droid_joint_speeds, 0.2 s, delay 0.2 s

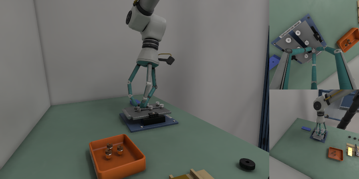R joints 93 -23 122 101 -67 -65 -109, 504 -335 948, 29 13 -95, 89 34 32, 21, tips 0 -17 199, 14 8 199, -14 8 199. Torso joints 534. Base. Camera 713 191 1111, -33 -92 -19, -94 35 -6

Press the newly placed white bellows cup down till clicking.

[0.14, 0.06, 0.36, -0.33, -0.96, 0.31, 0.80, 0.96, 0.000, 0.023, -0.001, -0.020, -0.011, -0.001, 0.016, -0.008, 0.000, -0.006, 0.000, 0.000, 0.00]
